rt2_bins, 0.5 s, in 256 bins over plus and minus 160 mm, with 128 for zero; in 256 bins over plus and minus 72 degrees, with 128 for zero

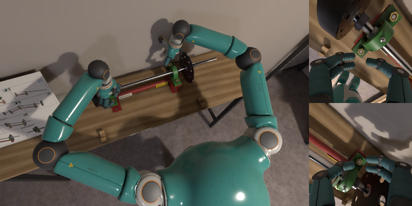R 620 -76 121, 17 7 -98, 65 -75 6, 22, tips 0 -20 130, 12 19 130, -12 19 130. L 504 257 119, 0 -1 -100, 61 -80 1, 22, tips 0 20 130, 12 -19 130, -12 -19 130. Base. Camera 111 209 841, 39 -16 -91, -36 -93 1

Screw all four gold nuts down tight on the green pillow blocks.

0 126 128 105 128 128 128 210 128 128 128 128 128 128 128 128 128 130 128 105 128 128 129 211 128 128 128 128 128 128 128 128 128 128 128 128
